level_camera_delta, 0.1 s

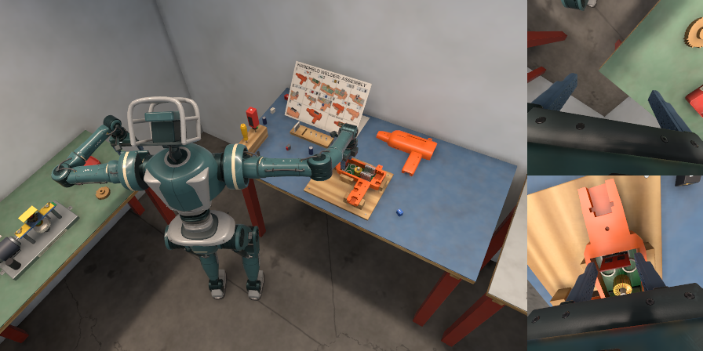R 220 1390 1083, 0 100 0, 56 0 83, 58. L -824 1317 1186, 0 100 1, -100 0 7, 110. Base. Camera 1471, -10 80 60, 99 12 0

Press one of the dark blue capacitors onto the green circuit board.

R488486510500497500489 L500500500
